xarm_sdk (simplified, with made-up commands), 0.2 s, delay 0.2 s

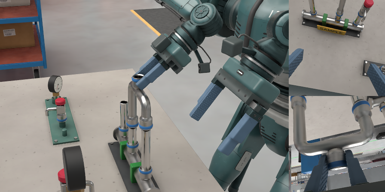R 497 5 289, 74 -20 -64, 26 96 0, 29. L 531 300 315, 57 -15 -80, -26 -97 0, 110. Base. Camera 954 764 669, -48 -77 -43, -85 52 1
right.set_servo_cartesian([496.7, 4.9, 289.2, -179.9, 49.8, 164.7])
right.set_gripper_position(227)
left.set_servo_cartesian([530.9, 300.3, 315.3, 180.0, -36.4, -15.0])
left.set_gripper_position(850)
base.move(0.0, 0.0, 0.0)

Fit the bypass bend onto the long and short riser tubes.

right.set_servo_cartesian([496.4, 4.6, 271.2, -179.9, 50.0, 164.8])
right.set_gripper_position(3)
left.set_servo_cartesian([530.5, 300.3, 315.4, 180.0, -36.5, -15.0])
base.move(-0.1, 0.0, 0.0)
